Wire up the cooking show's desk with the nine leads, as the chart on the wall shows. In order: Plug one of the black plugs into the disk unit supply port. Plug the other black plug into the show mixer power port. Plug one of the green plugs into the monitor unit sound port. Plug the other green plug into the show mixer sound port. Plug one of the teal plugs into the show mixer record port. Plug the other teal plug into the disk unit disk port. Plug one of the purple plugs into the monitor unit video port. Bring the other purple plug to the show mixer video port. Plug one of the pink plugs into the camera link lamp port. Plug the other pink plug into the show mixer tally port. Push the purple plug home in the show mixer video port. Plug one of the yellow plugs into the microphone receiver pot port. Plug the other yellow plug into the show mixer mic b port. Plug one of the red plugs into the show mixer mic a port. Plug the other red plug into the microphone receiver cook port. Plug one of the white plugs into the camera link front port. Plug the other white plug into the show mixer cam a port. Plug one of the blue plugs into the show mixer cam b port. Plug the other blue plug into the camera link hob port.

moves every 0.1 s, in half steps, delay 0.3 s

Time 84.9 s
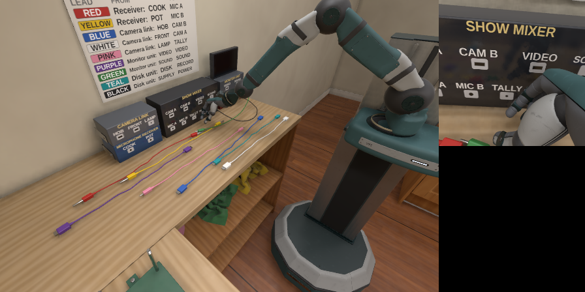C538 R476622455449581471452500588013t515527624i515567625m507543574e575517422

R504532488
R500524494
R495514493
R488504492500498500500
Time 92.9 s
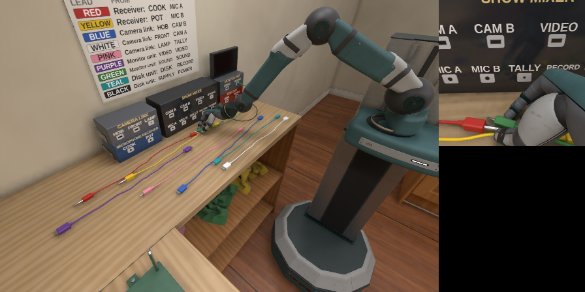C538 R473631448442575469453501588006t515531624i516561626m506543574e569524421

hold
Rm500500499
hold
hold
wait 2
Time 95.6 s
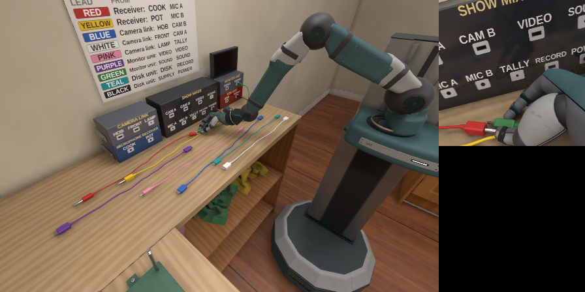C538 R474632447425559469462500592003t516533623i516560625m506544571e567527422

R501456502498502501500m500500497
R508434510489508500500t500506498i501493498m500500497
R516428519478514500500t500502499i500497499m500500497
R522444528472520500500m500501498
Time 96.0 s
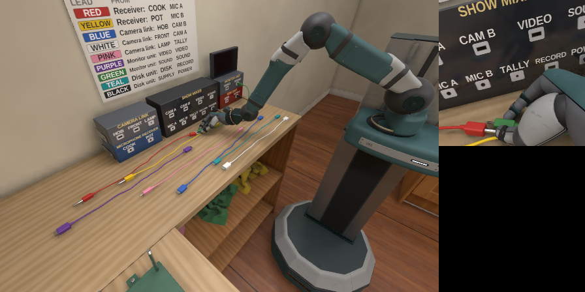C538 R474630447425559469462501592001t516535623i516558625m507544568e568526421

R525470531468524500500
R526486533466526501500m500500501
R526492533467526502500
R528492534468528502500t500504500
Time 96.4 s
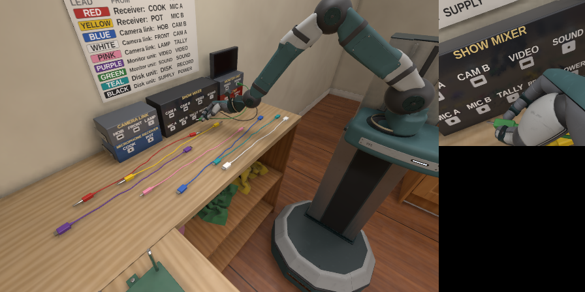C538 R477617451422554469471513595002t516534623i516558625m507544565e575516421

R528494532468528500500
R526492533468528502500
R526492533470528501500
R528492532470528501500
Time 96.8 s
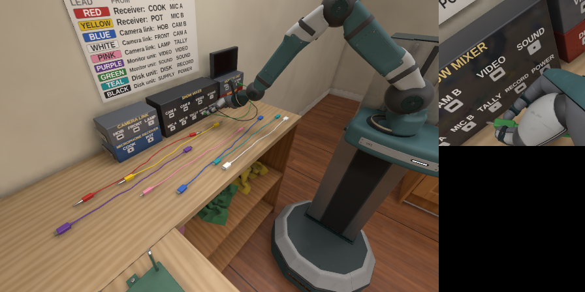C538 R482614457415546472490537593002t516534624i516558625m507544566e579512422

R528492532470530501500
R527492530470530501500
R525492531470530501500t500505499i501495499
R525490531471532503500
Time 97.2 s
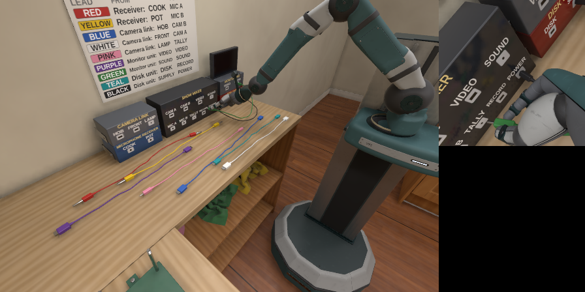C538 R487612464410539481508557582002t516534624i516558625m507544566e583509424

R527490530473532502500
R525490531473532502500
R520490535473532502500t499503499
R504494537481526501500
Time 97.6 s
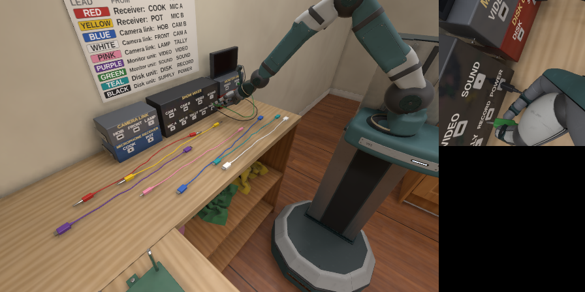C538 R493610471406535495524574563001t516535624i516559625m507544566e586506425

R482498537489514500500
R479500528t500505499
R490498513500502500500
Rt501505499
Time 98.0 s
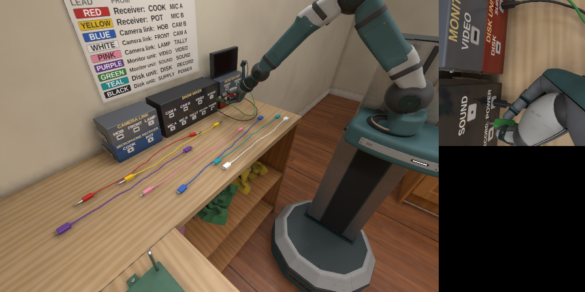C538 R496608479406534510534584542001t515534624i516559625m507544566e588505426

hold
hold
hold
R497504503494508500500
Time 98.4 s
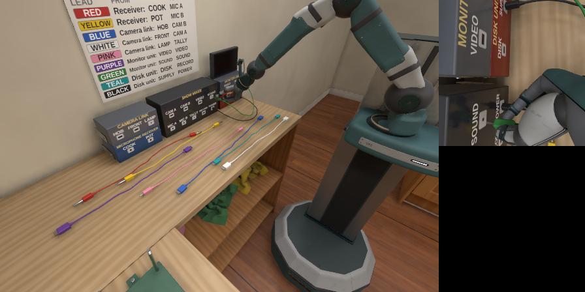C538 R494608482407534511536584540001t515535624i516559625m507544566e587507427

R493506505487514501500
R493506503492510501500
R496502501
R499498503
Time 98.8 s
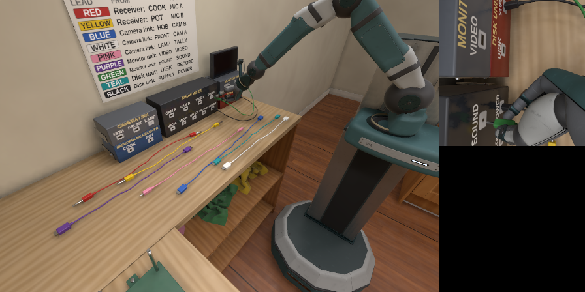C538 R493609483407534513536585538001t516535624i516559625m507544566e586507428

R497500503
R495500504498502501500
R495500504499504503500
R496502501495510510500
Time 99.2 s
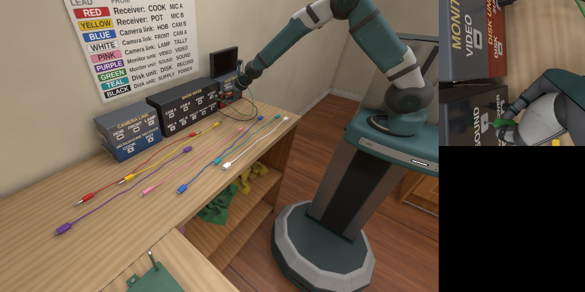C538 R492609484407534515537587533001t516535624i516559625m507544566e586508428

R497504499492518518500
R497504499489524521500
R497504499488524524500
R497504499488522524500
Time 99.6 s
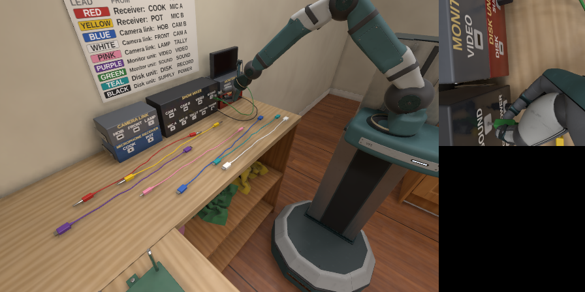C538 R491609484407531518536589530001t516535624i516559625m507544566e585509428

R497502497488520520500
R497500499492512512500
Rt501506498i501493498
Rt501507498i501492498m500500499
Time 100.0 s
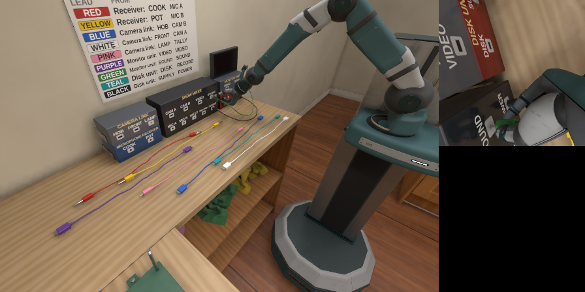C538 R491610485407518532524596517001t515535624i516558625m507544566e584510428

R500500500t501508497i501490497m500501498
Rt501509497i501489496
Rm500501498
Rt501511497i502488496m500500499
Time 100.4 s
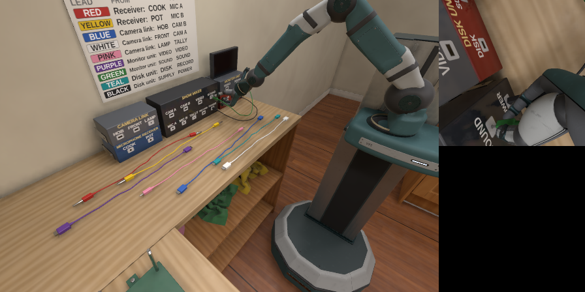C538 R491610485408514537520597512001t515536624i516558626m507544565e584510428

R496498501
R493498505i502488496
R490494506t502513496i503486495
R488492509t502516495i503484494
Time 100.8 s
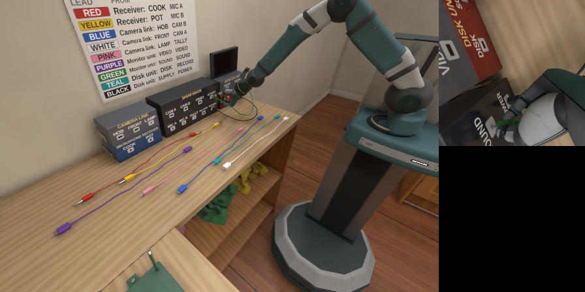C538 R491610485408514537520597512001t515535624i516557625m507545563e584510428

R489492511t502518493i503481492
R490494513501502502500t503521492i503478491
R488496513t504523490i505475489
R485498512t505525489i505473487
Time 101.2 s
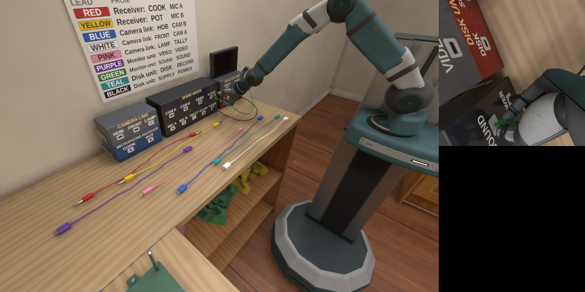C538 R490609485408515537520597512000t515536624i517558625m507545563e583510428

R481498512
R478498511
R480496510
R485494506
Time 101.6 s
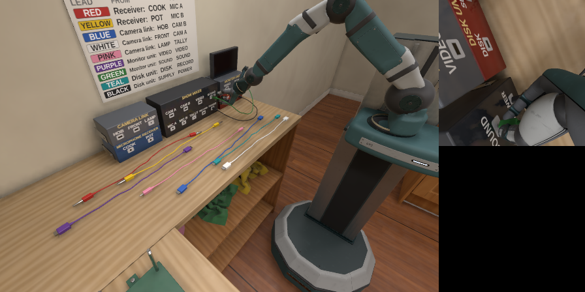C538 R489609486408514537520597512000t512538623i516558625m507545563e583511428

R488492507
R490492506
R494498502
R501504497
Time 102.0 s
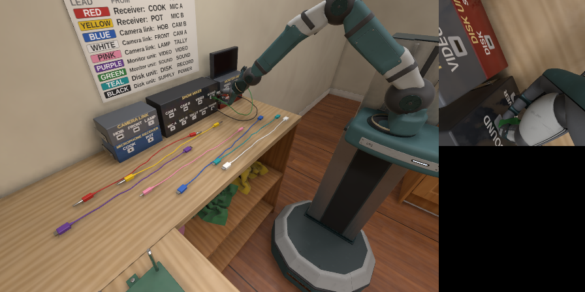C538 R488609487408515537520597511000t512538623i516558625m507545563e582512429

R501504497
hold
Rt505522491i504475489
Rt504515495i503481493m500500499
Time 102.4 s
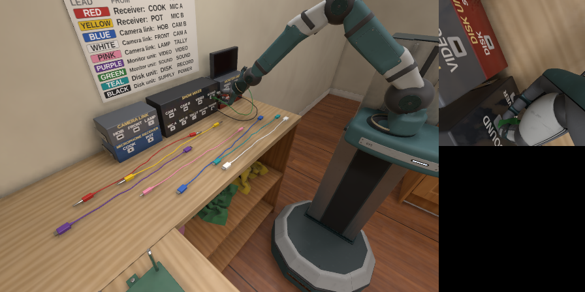C538 R489609487408514537520597512000t513538623i517558625m507545563e583511429

Rt503512496i502486495
Rt503507498i501491497m500500502
Rt501499500i499500499m500499506
R500500500t501493500i498507499m499499510
Rt501492500i498508500m499499509
Rt501493500i498507500m500499506
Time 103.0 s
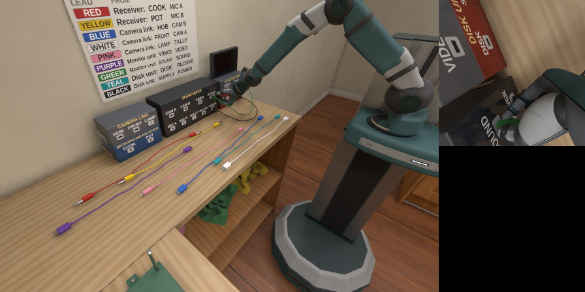C538 R489610486408514537519597512000t514536624i517558626m507545563e582512429

Rt500497500i499503500m500501505
Ri499500500m500501504
R504500499t500497500i500503500
R525494488
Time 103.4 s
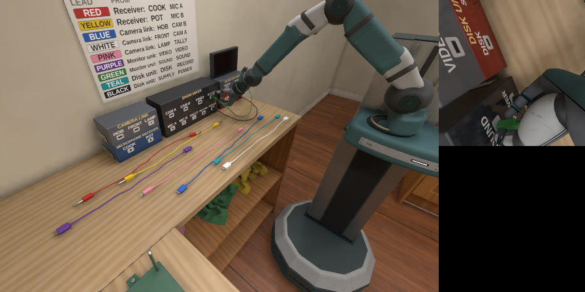C538 R489610486408514537519597512010t515528624i516565625m506543573e583511429

R551484471502498499500
R562466450509488496500m500500499
R557454432520476490500m500500498
R535464420530460484500
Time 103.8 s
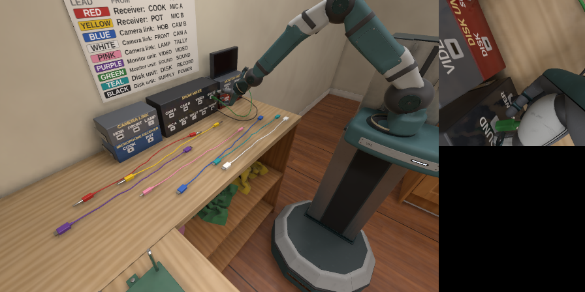C538 R491609485408514537520597512015t515526624i515568625m506544577e584510428

R513480413539448480500
R503490409546442480500
R499494406546440480500
R497496405547440482500
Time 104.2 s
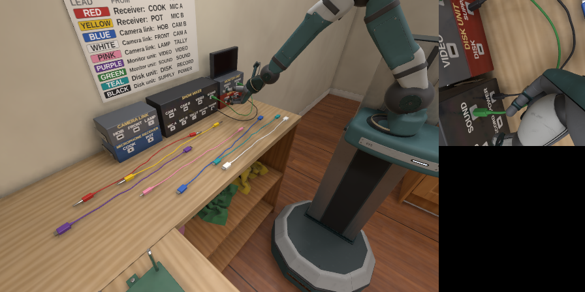C538 R502602471404516523522593529016t515525624i515569625m506544575e593499420

R497496405547440482500
R497496405547440484500
R497496405547440484500
R495496405546440486500
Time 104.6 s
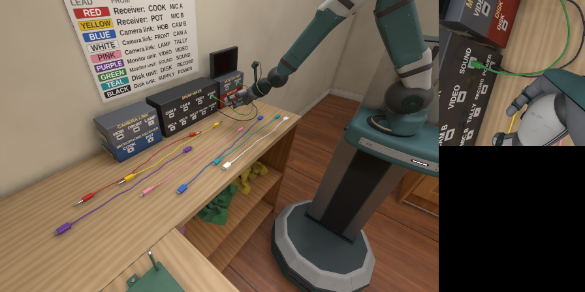C538 R502601451405529488514574566016t515525624i515569625m506544575e596495414

R494494403547440488500
R494494403548440490500
R495498401548440492500
R494510402546440492500
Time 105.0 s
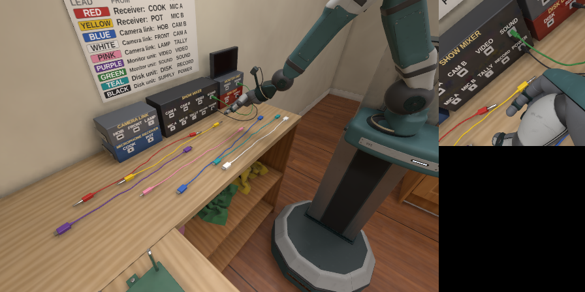C538 R503600430421549462486546588016t515525624i515569625m506544575e599492408

R495530405545442493500
R496568424535454497500
R497596448523468499500
R498592467514480499500
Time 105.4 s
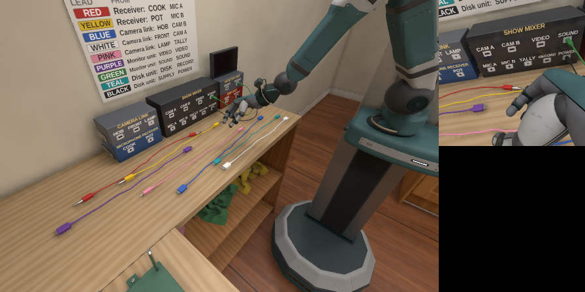C538 R503601410445569453449516584016t515525624i515569625m506544575e599491402

R498568479508488499500
R502536488
hold
hold
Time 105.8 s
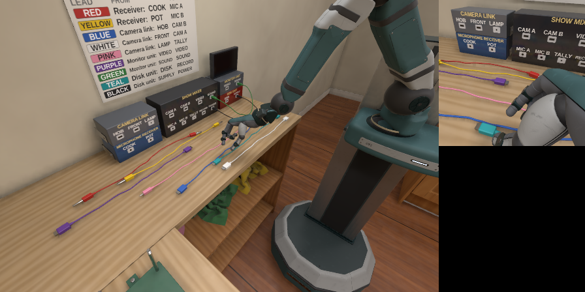C538 R503619399459580456428501570016t515525624i515569625m506544575e586499400

R500500500
R497500499
R488502498
R479506495500498500500
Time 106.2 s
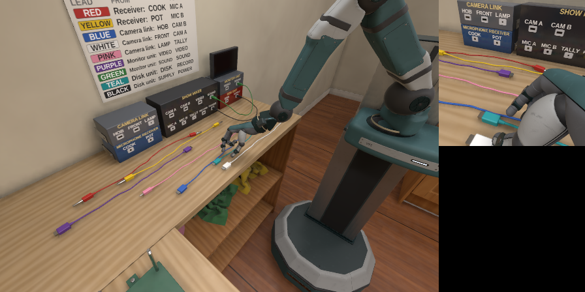C538 R503623397460580456427500568016t515525624i515569625m506544575e583502400

R467510493
R461512494500498500500
R466520496
R475528497
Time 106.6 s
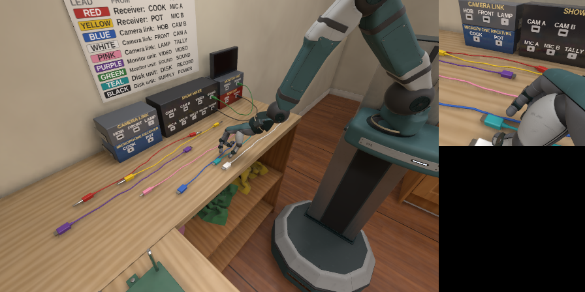C538 R500624397460580456426501568016t515525624i515569625m506544575e581504400

R486530497
R496522500501500502500
R501512502
hold
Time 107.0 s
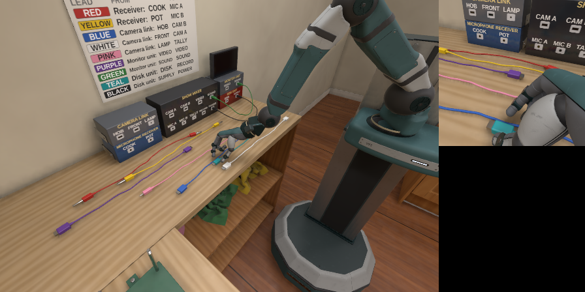C538 R493629395460580455426501567016t515525624i515569625m506544575e576509399

R500500500
Rt500504500i500496500
hold
Rt500504500i500496500
Rt500503500i500496500
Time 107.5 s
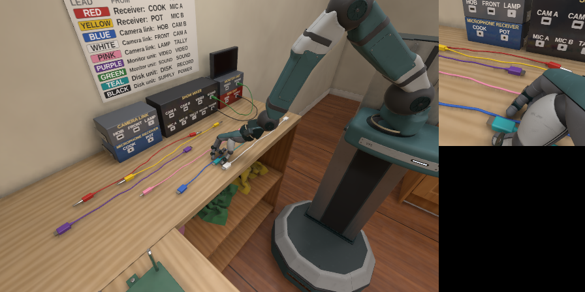C538 R493631396460580456426500567016t515525624i515569625m506544575e574511399

Rt500503500i500496500
Rt500503500i500495500
Rt499503500i500495500
Rt500499500i501495500
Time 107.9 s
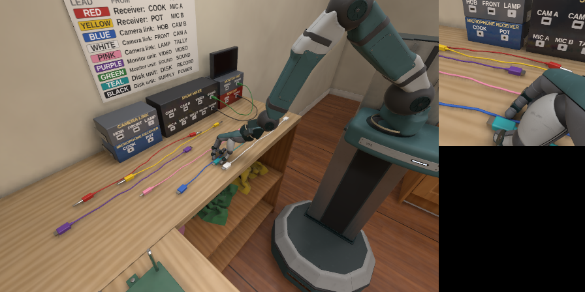C538 R493631395460580456426500567009t515529624i516564625m506544575e574511399

Rt500503499i501496499m500500499
Rt500508498i501492497m500500497
Rt501510498i501491497
Rm500500497
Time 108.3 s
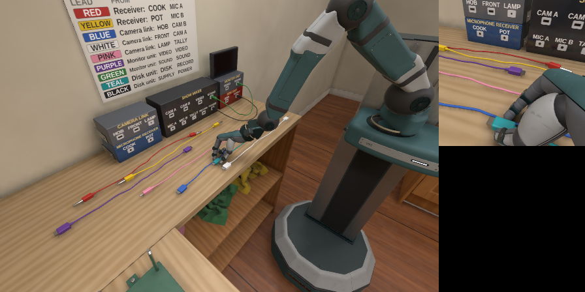C538 R493631396460580456426500567006t515530624i516560626m506544575e574511399

Ri501492498m500500497
Rm500500497
Rm500500497
Rt501510498i502491497m500500497
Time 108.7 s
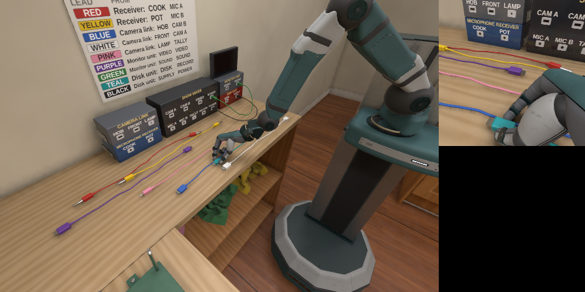C538 R493631395460580456426500567005t515531624i516559625m506544571e574511399

Ri502490497m500500497
R500496500t501511497m500500497
R500478504497504497500m500500497
R501460508490510491500
R504466520477522481500m500501497
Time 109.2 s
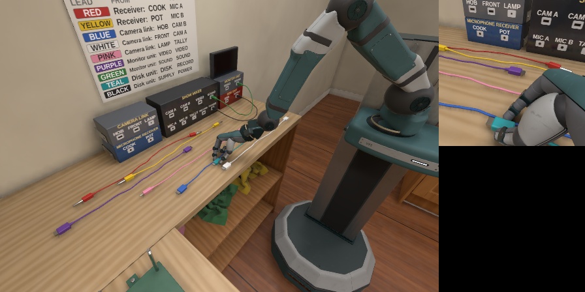C538 R493631396460580456426500567005t515532625i516559626m506544567e574511399

R504486531467536472500
R501496536466542468500
R502498538468544467500
R504498537470548467500
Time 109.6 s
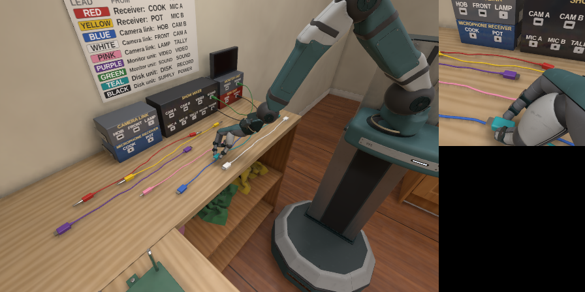C538 R493625397461579452432511573004t515532625i516559626m507545564e578506400

R506498536472550466500
R506500536474550467500
R506500536477550468500
R504498537479550468500
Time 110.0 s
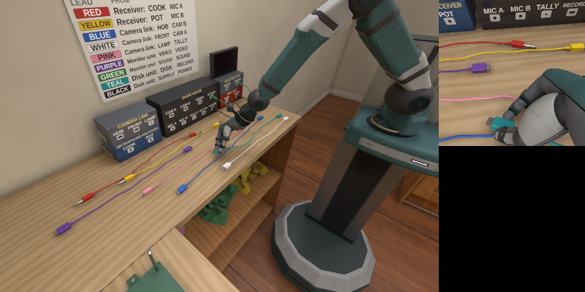C538 R494625404462575445465543583005t515532624i516559626m507545562e580505403

R503496535482552466500
R505498535484552465500
R504498533488554464500
R504498533490554463500
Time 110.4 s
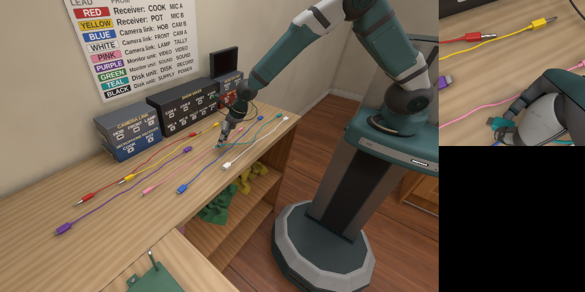C538 R495624412459574447510562578005t515532624i516559626m507545562e579507405

R502496532492554464500
R502496532497552465500
R502498532499552464500
R501498530502552461500
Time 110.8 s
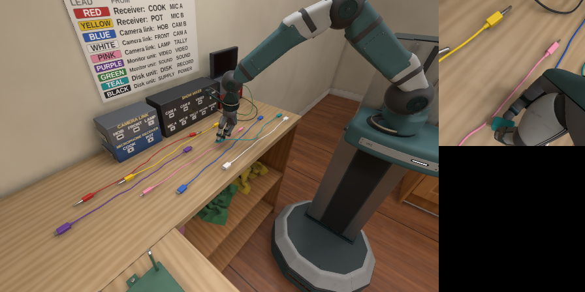C538 R496624420460580456554560559005t515532624i516559626m507545562e574512409

R500498528505552459500
R499498530508550460500
R499500530511546461500
R501512523510536470500
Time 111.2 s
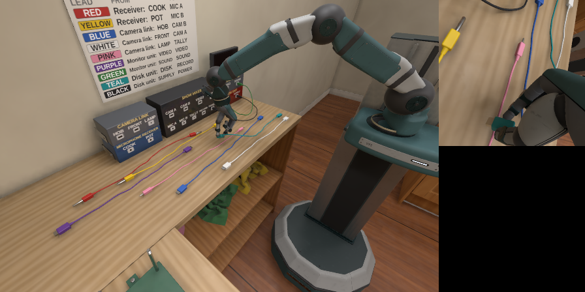C538 R496623427468590470586541530005t515532624i516559626m507545562e567524412

R501522513507522480500
R500522500
R499516492
R500514489500498500500
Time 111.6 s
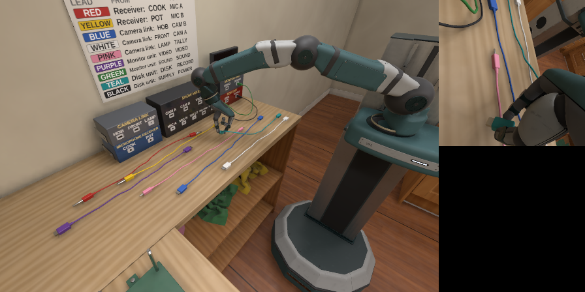C538 R497624434486598484599514500005t515532624i516559626m507545562e559543416

R500514489
R500514494
R499514498
hold
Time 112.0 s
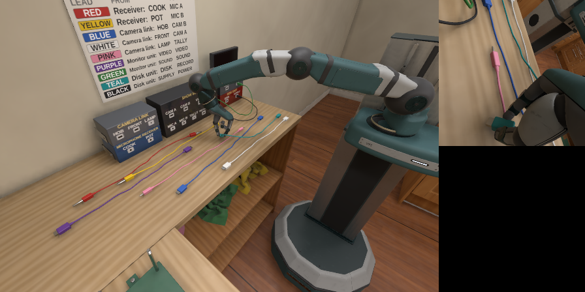C538 R497628433489598486599510497005t515532624i516559626m507545562e557549416

R500504500
hold
hold
hold
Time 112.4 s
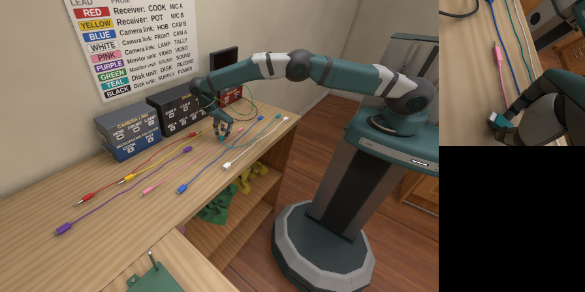C538 R497630432490598486599510497005t515532624i516559626m507545562e557550416

hold
Rt501506498i501493498
Rt500501500i500499500
Rt500498500i500502500
Rt500497500i499504500
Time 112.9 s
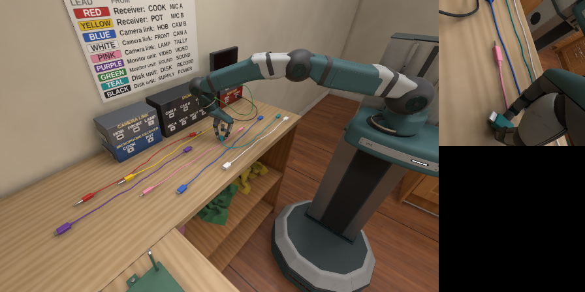C538 R497631432489598486599510497005t515532624i516559626m507545562e557550415

Rt500493500i499509500m500500502
Rt500492500i499511499m500497504
Rt500496500i499510499m500497506
Rm500500506
